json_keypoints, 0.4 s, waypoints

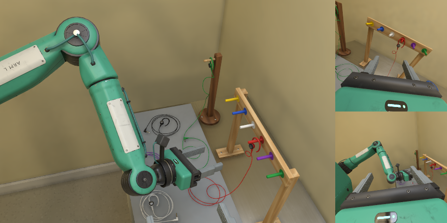R 582 -125 494, -1 99 -10, 99 0 -12, 110. L 728 126 266, 95 23 -20, 27 -94 20, 70. Camera 491 -336 977, 18 67 -72, 97 -25 1
{"right": {"points": [583.4, -243.9, 506.0, 517.1, -124.7, 501.5, 646.2, -124.4, 485.8]}, "left": {"points": [614.2, 98.0, 290.3, 740.6, 83.5, 275.3, 716.3, 167.8, 257.3]}}

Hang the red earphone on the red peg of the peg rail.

{"right": {"points": [583.8, -244.1, 505.9, 517.5, -124.9, 501.2, 646.5, -124.7, 485.7]}, "left": {"points": [600.2, 96.8, 295.6, 726.7, 82.9, 280.6, 702.1, 167.1, 262.7]}}
